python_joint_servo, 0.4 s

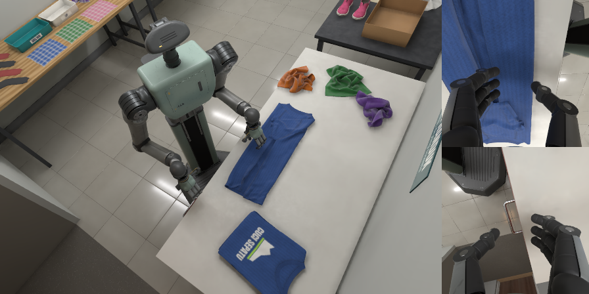R joints -17 13 -15 132 24 -109 -19, 342 -215 886, 6 2 -100, 97 24 6, 55, tips 0 -37 145, 23 35 147, 0 35 147, -23 36 146. L joints -28 -3 2 137 -6 -108 18, 291 233 883, 2 1 -100, -97 -26 -2, 55, tips 0 37 145, 23 -35 147, 0 -35 147, -23 -35 147. Torso joints 835. Base. Camera 1043 -244 2266, -51 18 -84, 53 84 -14
right.servo_j([-0.299, 0.230, -0.256, 2.295, 0.426, -1.909, -0.325])
right.gripper.move(0.055)
right.move_thumb(0.000, -0.037, 0.145)
right.move_index(0.023, 0.035, 0.147)
right.move_middle(0.000, 0.035, 0.147)
right.move_ring(-0.023, 0.036, 0.146)
left.servo_j([-0.480, -0.048, 0.031, 2.387, -0.110, -1.888, 0.313])
left.gripper.move(0.055)
left.move_thumb(0.000, 0.037, 0.145)
left.move_index(0.023, -0.035, 0.147)
left.move_middle(0.000, -0.035, 0.147)
left.move_ring(-0.023, -0.035, 0.147)
torso.move(0.835)
base.move(0.000, 0.000, 0.000)

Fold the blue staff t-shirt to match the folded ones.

right.servo_j([-0.238, 0.197, -0.319, 2.252, 0.344, -1.912, -0.415])
right.gripper.move(0.056)
right.move_thumb(0.000, -0.038, 0.145)
right.move_index(0.023, 0.036, 0.147)
right.move_middle(0.000, 0.036, 0.147)
left.servo_j([-0.304, -0.004, -0.040, 2.270, -0.090, -1.939, 0.591])
left.gripper.move(0.056)
left.move_thumb(0.000, 0.038, 0.145)
left.move_index(0.023, -0.036, 0.147)
left.move_middle(0.000, -0.036, 0.147)
torso.move(0.834)
